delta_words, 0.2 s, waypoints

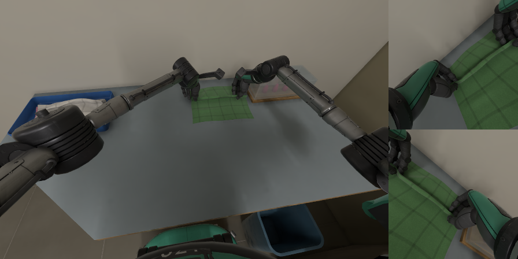R 198 455 542, -7 100 -2, -27 -1 96, 6, tips 15 34 124, 21 61 125, 4 49 125, -13 47 122, -27 49 109. L 13 454 515, 9 100 0, -1 0 -100, 0, tips 16 -43 122, 21 -56 126, 4 -56 124, -12 -52 122, -28 -54 109. Base. Head -9 46. Camera 471, 1 80 61, 100 -2 0

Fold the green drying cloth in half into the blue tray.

R right 0 close 6t502518493i499491497m501497498r500504500l500503500 L down 1t502481492i499514494m500505498r500501500l500501500 B500500500 E499500
